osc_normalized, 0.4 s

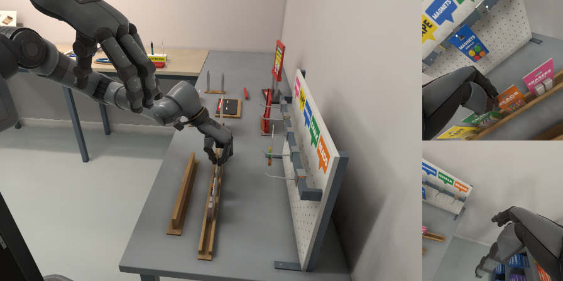R 540 22 486, 0 0 -100, 100 0 0, 96, tips 17 -13 122, 29 106 123, 6 107 125, -18 107 121. L 555 394 118, 0 -1 -100, -96 -28 1, 0, tips 17 -39 123, 24 -53 125, 6 -53 124, -13 -40 64. Base. Camera 809 -277 638, -32 78 -53, 92 39 1

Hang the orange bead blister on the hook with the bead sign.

[0.000, 0.000, 0.000, 0.000, 0.000, 0.000, -1.00, 0.000, 0.000, 0.000, 0.000, 0.000, 0.000, 0.000, 0.000, 0.000, 0.000, 0.000, 0.000, 0.005, -0.006, 0.133, 0.000, 0.000, 0.000, 1.00, 0.002, -0.009, 0.001, -0.003, 0.006, -0.001, 0.000, 0.006, 0.001, 0.000, -0.001, -0.017, 0.000, 0.000, 0.000]
